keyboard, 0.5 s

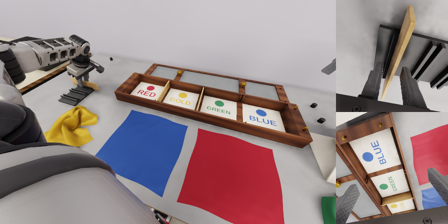R 418 179 281, -23 97 11, -42 0 -91, 110. L -435 383 581, -40 91 14, -33 0 -94, 28. Base. Head 35 46. Camera 421, 0 72 69, 100 0 0

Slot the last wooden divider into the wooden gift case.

L> d1 r2 w1 x28
